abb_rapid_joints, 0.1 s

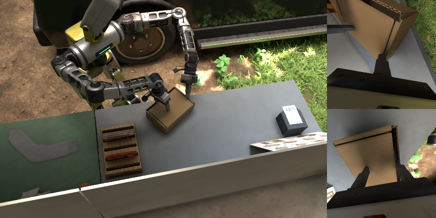R joints 105 4 -105 76 98 -73 -19, 505 52 859, 22 8 -97, -98 1 -22, 72. L joints 97 58 -102 96 108 -38 36, 561 195 868, 48 -55 -68, 5 79 -61, 0. Torso joints 272. Base. Camera 993 -538 2146, -32 39 -87, 72 69 5
T_ROB_R: MoveAbsJ [105.4,3.9,-104.6,75.9,97.7,-72.6,-18.8], vmax, fine, tool0;
T_ROB_R: g_MoveTo 71.9;
T_ROB_L: MoveAbsJ [97.1,58.4,-102.4,95.8,107.8,-38.1,35.9], vmax, fine, tool0;
T_ROB_L: g_MoveTo 0.0;
Set_torso [271.8];
Set_base [0.0,0.0,0.0];

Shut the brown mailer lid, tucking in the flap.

T_ROB_R: MoveAbsJ [109.1,4.8,-107.5,83.3,92.0,-68.4,-11.8], vmax, fine, tool0;
T_ROB_R: g_MoveTo 72.4;
T_ROB_L: MoveAbsJ [96.4,57.7,-103.0,95.1,107.5,-37.8,36.0], vmax, fine, tool0;
Set_torso [270.1];
